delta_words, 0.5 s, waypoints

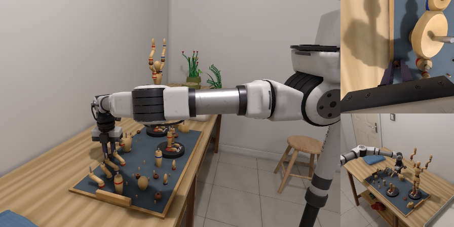R -244 459 756, 2 100 1, 100 -2 -7, 19. Base. Camera 486, 0 34 94, 100 -1 0

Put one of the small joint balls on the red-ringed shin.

R right 10 up 70 near 7 cw 7 close 19
